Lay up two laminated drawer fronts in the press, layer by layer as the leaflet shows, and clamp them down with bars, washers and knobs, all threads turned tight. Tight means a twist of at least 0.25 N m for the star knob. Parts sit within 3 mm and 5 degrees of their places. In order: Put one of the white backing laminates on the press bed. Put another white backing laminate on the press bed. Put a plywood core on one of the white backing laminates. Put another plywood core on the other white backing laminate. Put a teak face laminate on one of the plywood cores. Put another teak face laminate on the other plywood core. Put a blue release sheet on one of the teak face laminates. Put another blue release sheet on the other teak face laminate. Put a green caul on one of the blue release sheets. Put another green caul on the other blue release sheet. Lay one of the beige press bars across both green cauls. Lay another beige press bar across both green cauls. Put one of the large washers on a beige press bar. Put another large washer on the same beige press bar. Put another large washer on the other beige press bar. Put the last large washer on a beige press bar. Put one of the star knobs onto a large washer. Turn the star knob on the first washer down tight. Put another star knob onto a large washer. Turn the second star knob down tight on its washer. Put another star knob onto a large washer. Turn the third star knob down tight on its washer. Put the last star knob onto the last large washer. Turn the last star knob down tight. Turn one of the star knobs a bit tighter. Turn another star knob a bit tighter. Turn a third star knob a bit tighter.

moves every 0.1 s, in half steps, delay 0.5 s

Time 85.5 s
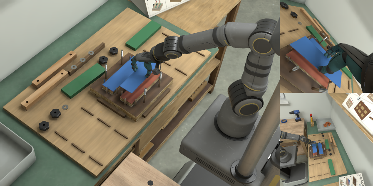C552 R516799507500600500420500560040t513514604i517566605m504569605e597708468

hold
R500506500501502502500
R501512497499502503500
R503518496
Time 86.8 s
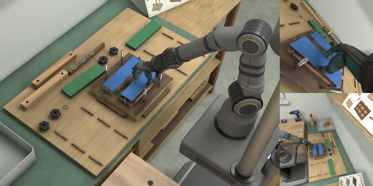C552 R517808507499600500420499561040t513514604i517566605m504569605e591709467

hold
hold
hold
R499494503t501504500i500499500m500499500
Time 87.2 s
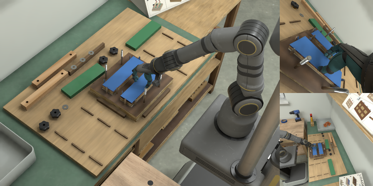C552 R517810507499600500420499560040t513514604i517566605m504569605e589709467

R493466504t500495500i500506500m500505500
R483436506500502500500t500488500i500510500m500508500
R453416512500502500500t500486500i500510500m500508500
R420412520500504500500t500490500
R394418524t500496500
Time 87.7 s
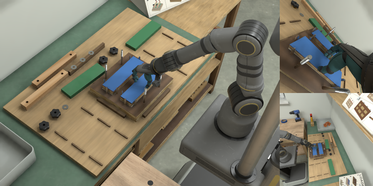C552 R517811507499600500420499560040t513514604i517566605m504569605e589709467

R380426528499504498500
R372444530499504498500
R367464533498506501500
R362490533
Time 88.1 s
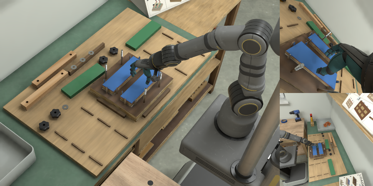C552 R511799509499600500421499562061t513502605i517576605m504576605e592709467

R365512534501506502500
R373542532501506502500
R385568530501506502500
R407598524
